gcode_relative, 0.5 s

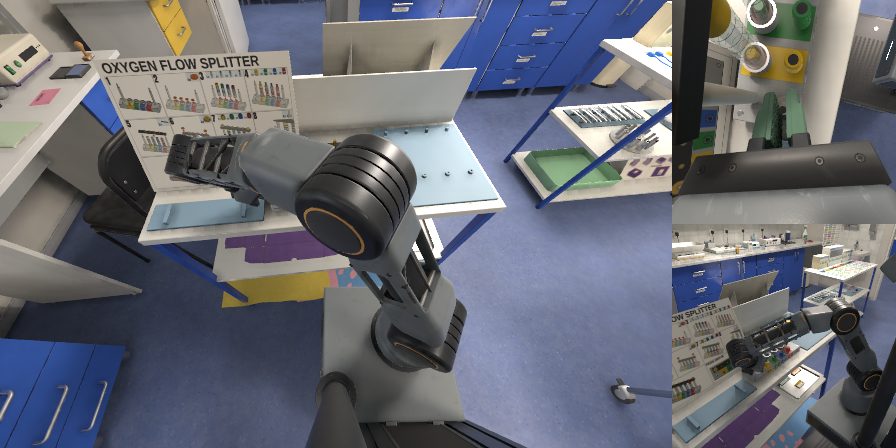R 364 308 67, 26 -59 -76, -92 -40 0, 9. Base. Camera 8 166 495, 52 -1 -86, -1 -100 0

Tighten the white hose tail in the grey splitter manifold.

G91 G1 X1.2 Y1.4 Z0.1 A-0.1 B0.1 C-18.8 S0.0
